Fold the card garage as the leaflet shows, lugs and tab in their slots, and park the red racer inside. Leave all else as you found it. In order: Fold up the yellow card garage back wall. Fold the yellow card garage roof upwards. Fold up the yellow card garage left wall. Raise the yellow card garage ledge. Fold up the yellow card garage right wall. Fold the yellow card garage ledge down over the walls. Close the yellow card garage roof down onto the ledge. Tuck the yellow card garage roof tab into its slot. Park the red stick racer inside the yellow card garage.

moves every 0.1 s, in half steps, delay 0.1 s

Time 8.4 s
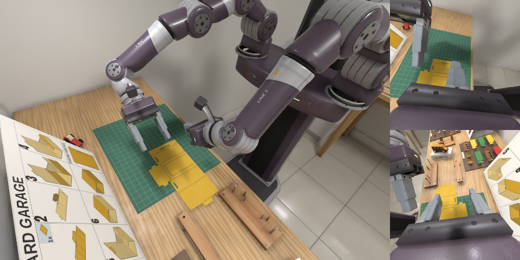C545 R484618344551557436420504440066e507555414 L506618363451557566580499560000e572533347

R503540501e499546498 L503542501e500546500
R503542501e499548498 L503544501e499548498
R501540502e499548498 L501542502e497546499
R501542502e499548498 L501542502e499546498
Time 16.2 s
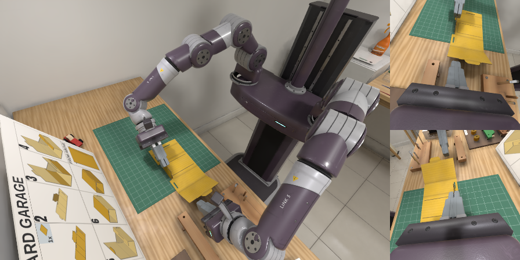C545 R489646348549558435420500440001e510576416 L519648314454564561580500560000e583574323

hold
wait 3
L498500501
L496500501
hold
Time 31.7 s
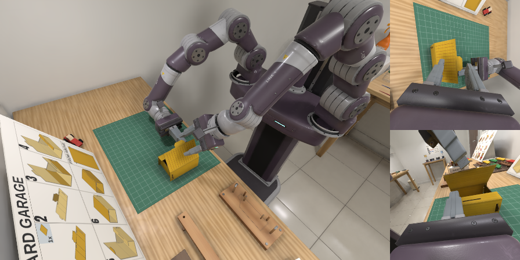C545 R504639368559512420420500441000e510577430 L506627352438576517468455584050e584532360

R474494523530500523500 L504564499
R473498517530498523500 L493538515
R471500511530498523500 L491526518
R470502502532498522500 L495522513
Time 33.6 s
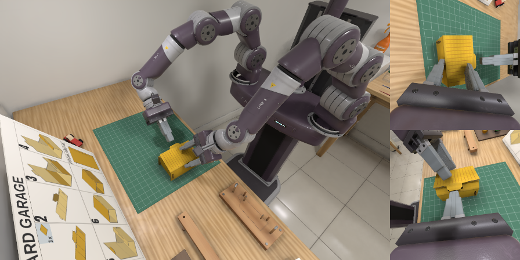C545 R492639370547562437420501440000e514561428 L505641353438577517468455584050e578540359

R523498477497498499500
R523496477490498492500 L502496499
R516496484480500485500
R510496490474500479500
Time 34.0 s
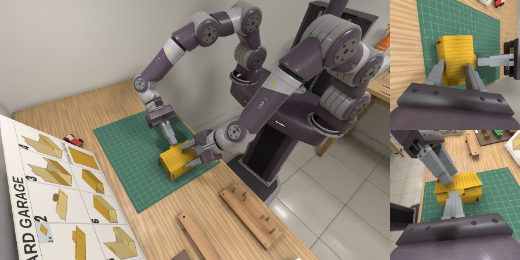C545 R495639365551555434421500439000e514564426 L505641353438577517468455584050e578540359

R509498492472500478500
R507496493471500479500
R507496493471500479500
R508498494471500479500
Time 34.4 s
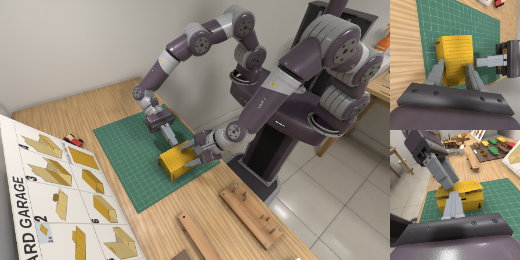C545 R497638364558531425421500439000e509573427 L505641353438577517468455584050e578540359

R508498494475502481500
R505498497484502487500 L503504501
L503508501
R503500501 L503510501
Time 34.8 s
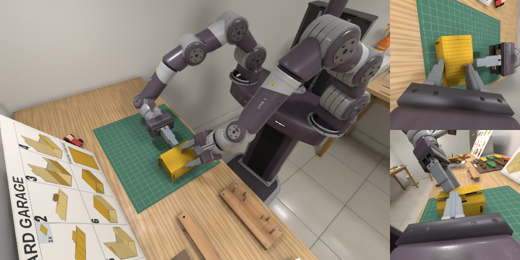C545 R497638363560516422421500439000e507580427 L505641353438577517468455584051e578540359

R503502501500500500500 L503510501
R501504502 L503512501
L503512501
R502502499 L503512501
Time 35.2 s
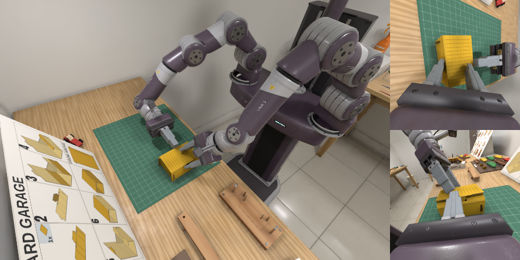C545 R497639364560516422421500439000e507581427 L505643353438576518468455583051e577541359

R503502501 L503514501
L501518502
R501500502 L501522502
R492500513 L503518501
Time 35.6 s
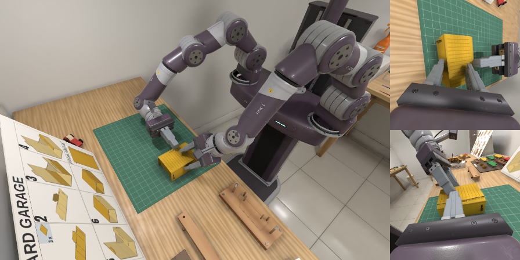C545 R497640364560516422421500439000e506582427 L505645353437576518469455583051e576543358

R483504521
R485516517
R496524505
R507520493
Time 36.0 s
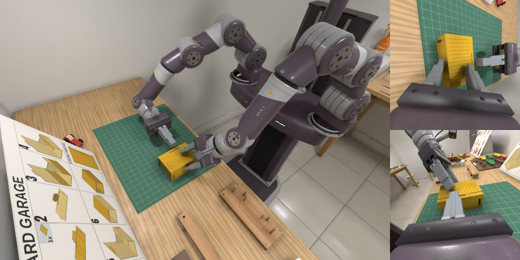C545 R494642367560516422421500439000e505584429 L505645353437575519469454583052e576544358

R513506486
R509498489
hold
R507498493
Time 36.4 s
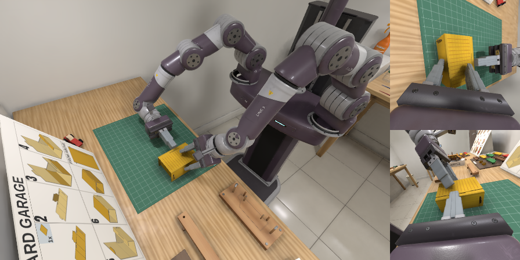C545 R495644366560517422421500439000e505585428 L505645353437575519469454583051e576544358

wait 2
R507498493 L501510504
R509498492 L497508507
R511498488
R513498486
R513498486
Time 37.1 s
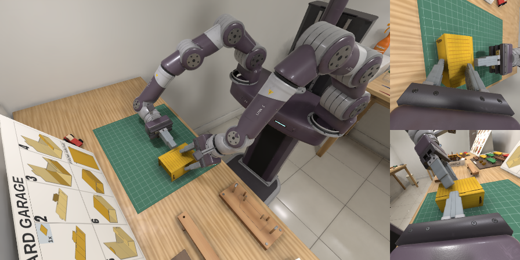C545 R495644366560517422421500439000e505585428 L505645353438576518468454583051e576543358

L497508507
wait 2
R503498501 L502504503
R490494517500502500540 L504496499
R464480547508516502540 L509480496
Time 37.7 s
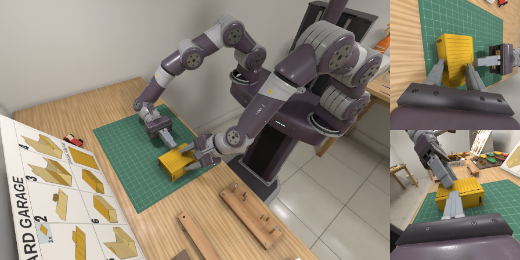C545 R495644366560517422421500439000e505585428 L505645353438576518468455583051e576543358

R446464576518532505540 L513460494496500498509
R439456591525538507540e525422571 L513450494481492494500
R441456594525538507540 L513450494468484488500
R449462584522536507519 L510456500463482492500
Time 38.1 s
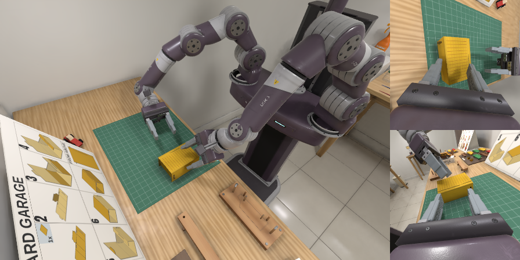C545 R484637382541529413409504458086e509570442 L507637352440579509464463586060e581535363

R453468576521532505500 L509462506462484495500
R459470567521528505500 L514470513464488498500
R463470562518526505500 L514474520468490503500
R466472560516524506500 L512476524471492511500
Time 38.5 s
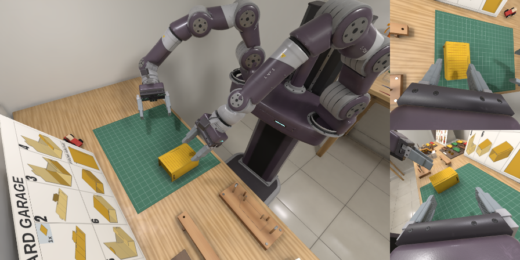C545 R475631396521541411402505479094e513561449 L508630353442580484454484588060e589535372

R465472558516524506500 L511476526473494514500
R460470565518528505500 L511478534472496519500e546534534
R458468573521530505500 L508476543472498527500e528516529
R469474558515524504500 L505480538480502524500e512504521
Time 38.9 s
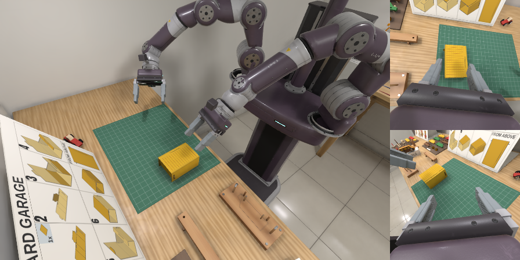C545 R466625411500553415400502501094e520552456 L510625360435566464451499587060e603544382

R484484530509512503500e510484508 L502488523490502514500e501496512
R496496508 Le498498504
hold
L503500498500500500500
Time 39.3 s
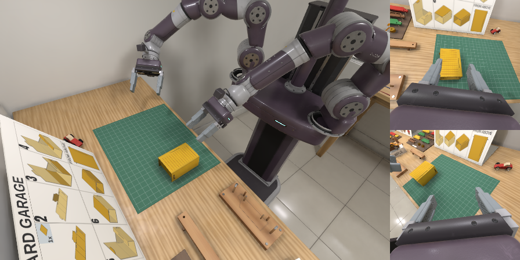C545 R462622417493558419400500509094e522549457 L510623365429558460451500587060e603544384

hold
hold
B498497506
B495490520
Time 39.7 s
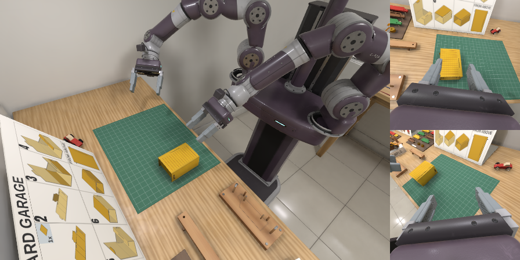C545 R462622417493558419400500509094e522549457 L510623365429558460451500587060e603544384

B491481536
R501498504 B488473550
B486467562
B485464569
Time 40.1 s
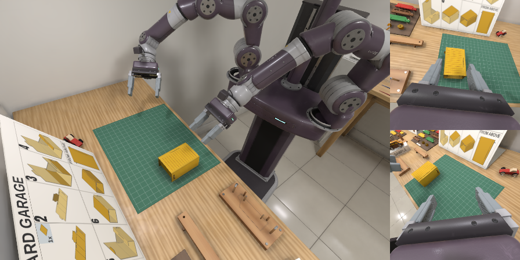C545 R461622408502558419400500497094e515549455 L515623362434558452441500581060e606544394

B485463570
B485464569
B486467563
B488473552
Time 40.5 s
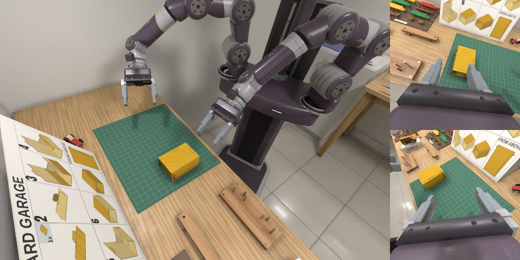C545 R461622396517558420402500480094e507549452 L522623360443558441428500569060e606544406

B491481537
B495489521
hold
hold
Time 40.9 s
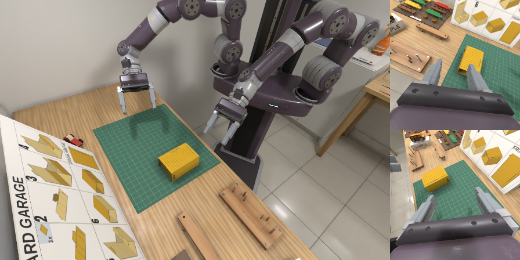C545 R463622388526558423405500468094e502549449 L528623360451558435420500560060e606544414

hold
hold
hold
R446500503500518500500
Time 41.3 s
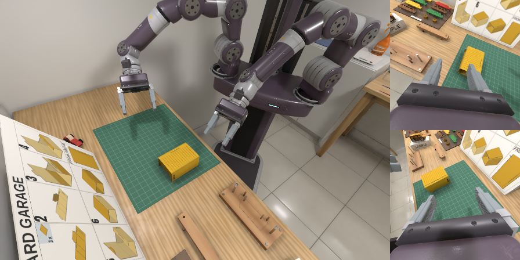C545 R463622388526558423405500468094e502549449 L528623359451558435420500561060e605544414

R392504502500534500500
R364514500500542500500
R359522493498544501500
R360532488499544503500
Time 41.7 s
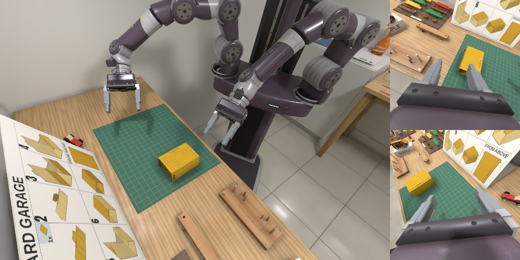C545 R441625388509558419400501490094e491557449 L528623359451558435420500561060e606544414

R361542482499544503500
R369554476499546503500
R383558472499546503500
R406554473499544503500
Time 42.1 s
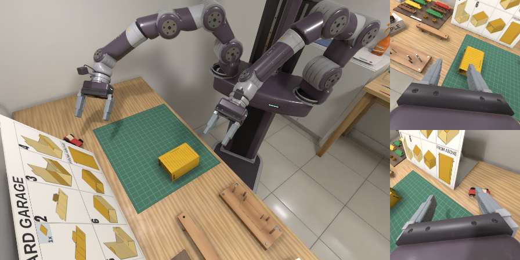C545 R416633384487558419401501516094e482568446 L528623359451558435420500561060e606544414

R431544477501540504500
R459526487501528504500
R484508494499514503500
R496498498499506503500
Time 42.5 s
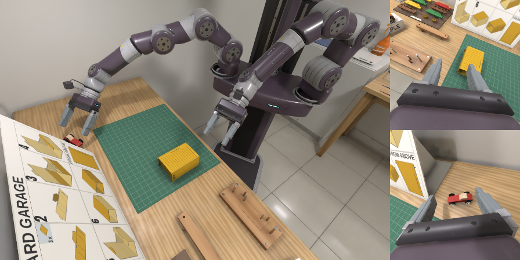C545 R400643379466558426409501542094e478579441 L528623359451558435420500561060e606544414

R500498500
hold
hold
hold
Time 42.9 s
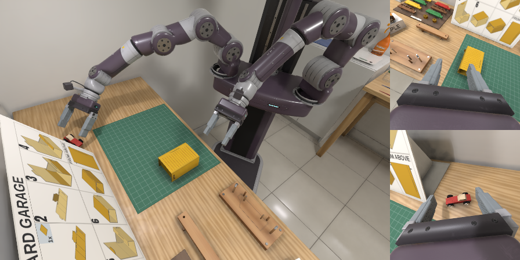C545 R399643379465557426410500543094e479579441 L528623359451558435420500561060e606544414

hold
R503496501
R503494501
hold
R503496501
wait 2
R497512495
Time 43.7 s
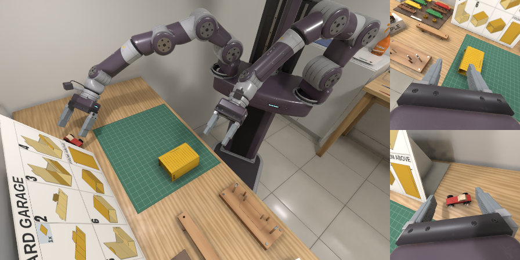C545 R399643379465557426410500543094e479579440 L528623359451558435420500561060e606544414

R493530490
R491540487
R491540487500498500500
R494534487
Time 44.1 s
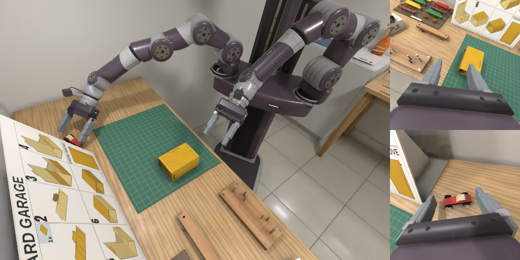C545 R397651376465558426409500542094e476587439 L528623359451558435420500561060e606544414

R496528491498500501495
R499514496498500501500
R502504499500500500495
R502502499500500500500
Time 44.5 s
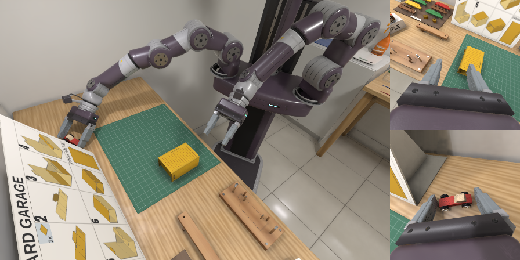C545 R396654375466557426409500542083e475592438 L528623359451558435420500561060e606544414

R503502498500500500495
hold
R504500499499500498495
hold
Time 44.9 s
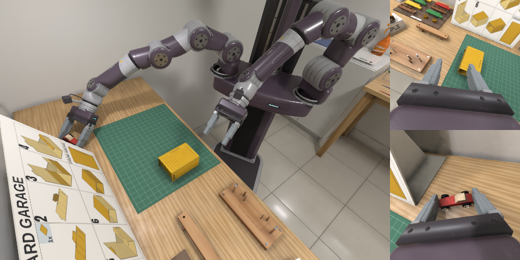C545 R396655375465557426409499542075e475592438 L528623359451558435420500561060e606544414

R504500499499500498495
hold
R510496500500496500500
R535468505500482500500
R564436512500468500500
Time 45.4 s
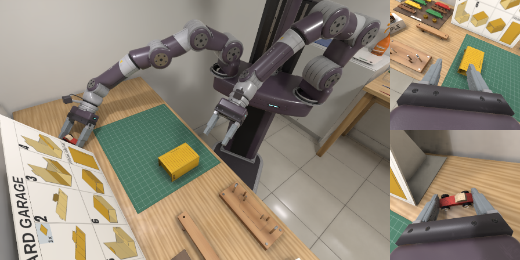C545 R397654375467557425408500540075e476589439 L528623359451558435420500561060e606544414

R595430514500460500500
R616448512501456497500
R628468506501456497500
R633480503501454497500
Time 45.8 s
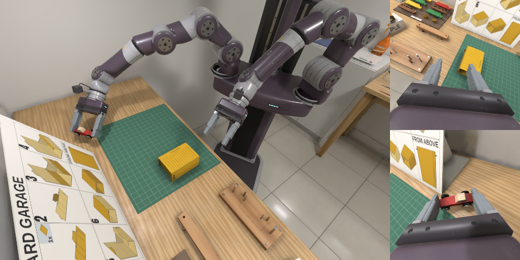C545 R417643377488557419401499514075e482574442 L528623359451558435420500560060e606544414

R636490500499456498500
R638498499499456498500
R637508498499456498500
R632516494501456497500
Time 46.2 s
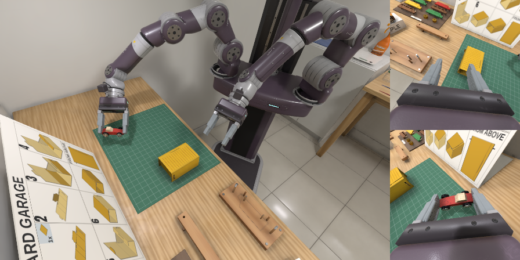C545 R445642377512557419401499484075e490567442 L528623359451558435420500560060e605544414

R622524491501456497500
R610528487500456500500
R589532487500458500500
R566532490499462498500e498536477 Le500498500
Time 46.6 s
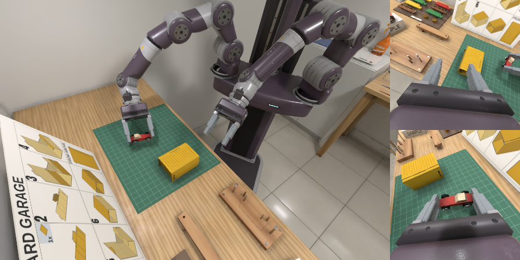C545 R468648375536558427411499455075e493568437 L528623359451558435420500561060e605544414

R540520494499474498500
R518508497500488500500
R507500500
hold
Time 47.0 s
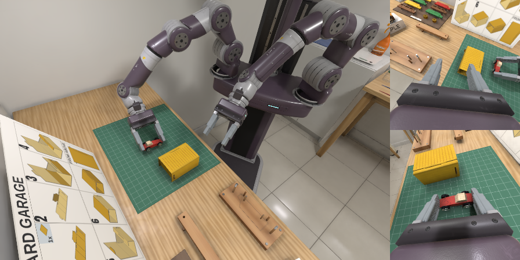C545 R475652373548557433418500442075e493572435 L527623359451558435420500561060e605544414

hold
hold
hold
R503506501
R503514501
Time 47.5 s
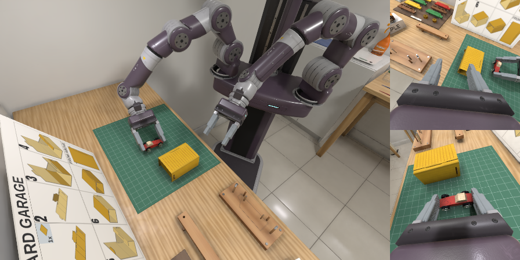C545 R475652373548557433419500442075e492572435 L528623359451558435420500561060e605544414

R500514500
R500508500
hold
R503502501502500499519
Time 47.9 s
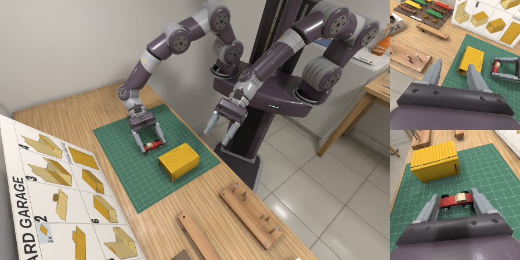C545 R475654373548557433419499442075e492574435 L528623359451558435420500561060e605544414

hold
hold
hold
R497498502 L494500502
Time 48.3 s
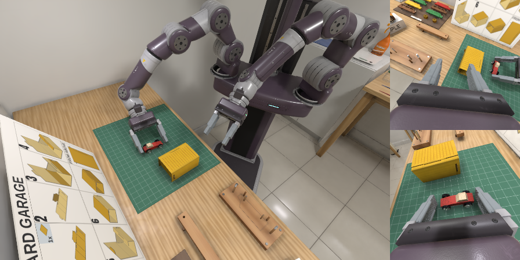C545 R475654374548557433419500442093e492574435 L528623360451558435420500561060e605544414

R480472521 L462500519498506501500e472500502
R462444543 L425502540498514501500
R449430560 L405506556498518504500
R445436568500500500500 L400514560498518504500
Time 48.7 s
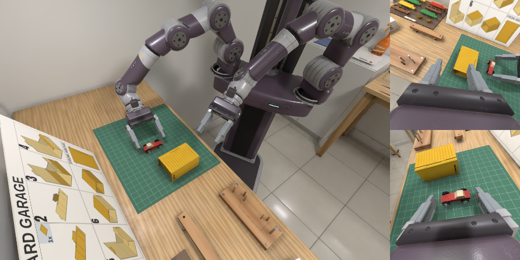C545 R471649378548557433419500442094e490570437 L520623363448557437423500564060e600544414

R440440568e489490522 L401522557498518504500e428530509
R437446568e477498540 L399534555498518504500
R436450569e468498534 L406546551498520504500
R439456567e467504533 L417556545498520504500e469538504
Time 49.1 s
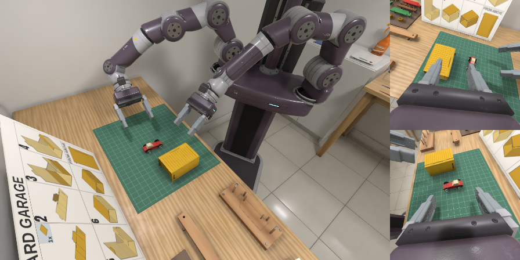C545 R458637392547557433418500442094e487567446 L498628374440555442431500572060e585551416

R464470542 L439554535498518504500
R489486515 L457548525498516504500
L477532513499512503500
L493514507
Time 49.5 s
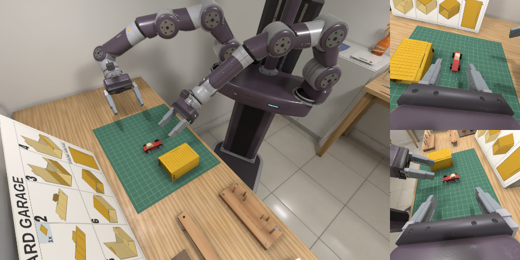C545 R450631401548557433418500442094e483567450 L483641382432554450441501581060e575565417

hold
hold
hold
hold
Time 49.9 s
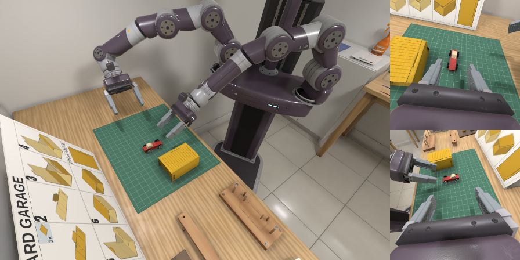C545 R450631401548557433419500442094e482567450 L483642382431553451442500582060e575565417

hold
hold
hold
L504498499
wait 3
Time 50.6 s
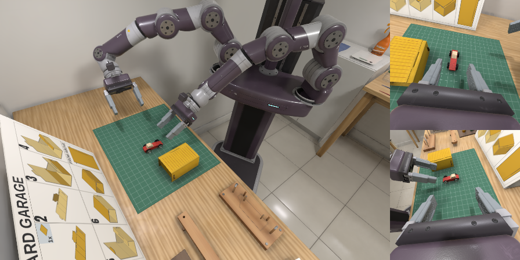C545 R450631401548557433419500442094e482567450 L483642382431553451442500582060e575565417

L497514495498500501495
L492530491
L489538488
L489538488501500502500
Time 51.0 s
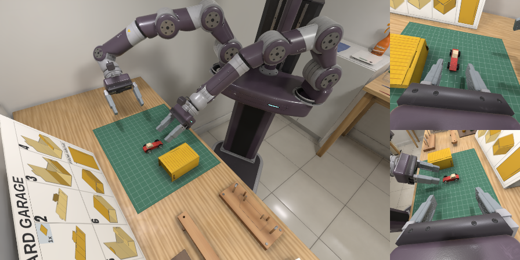C545 R450631401548557433419500442094e482567450 L481647380431553451442501582055e573570416

L490536490
L493530493500502500495
L498516497
L500504500501500502495
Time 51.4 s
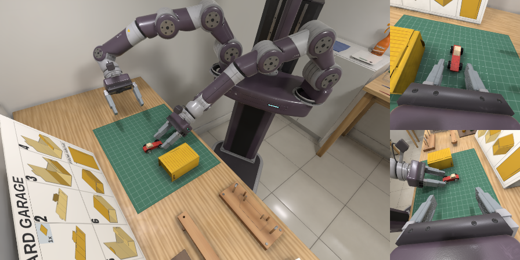C545 R450631401548557433419500442094e483567450 L479653378431553451443501582050e570576415

hold
L503500501500500500495
hold
L503500501500500500495
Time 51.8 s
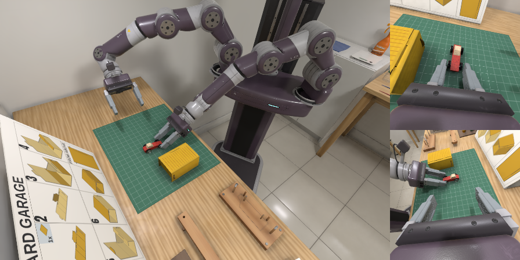C545 R450631401548557433419500442094e482567450 L479654378431553451443500582040e570577415

hold
L503500501500500500495
hold
L508496504500502500500
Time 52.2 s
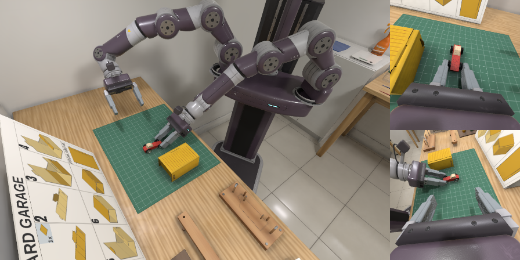C545 R450631401548557433419500442094e482567450 L479654379430553451443500582034e570577415

L534484520500508500500
L561470538500516500495e563464510
L582466545500522500500
Re498504501 L590474542500520500500e579456509
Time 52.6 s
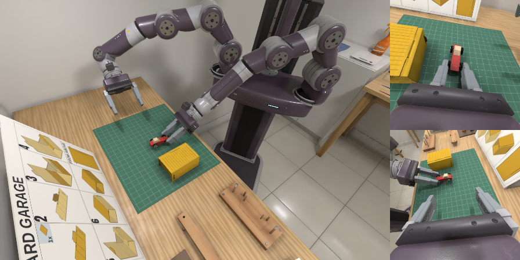C545 R450631401548557433419500442094e483568450 L490649385426553459451500587034e583570416

L596484533500512500500
L602490524
L604500506500492500500
L602504485499482498500
